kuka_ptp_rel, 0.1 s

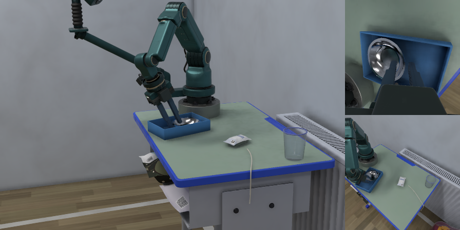R joints 42 37 100 14 66 -66, 168 -132 31, -12 41 -90, 25 -87 -43, 22. Camera 1719 -511 532, -93 22 -29, 24 97 -3

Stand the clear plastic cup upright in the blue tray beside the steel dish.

PTP_REL {A1 -0.04, A2 -1.70, A3 -1.77, A4 -0.26, A5 3.37, A6 0.89}
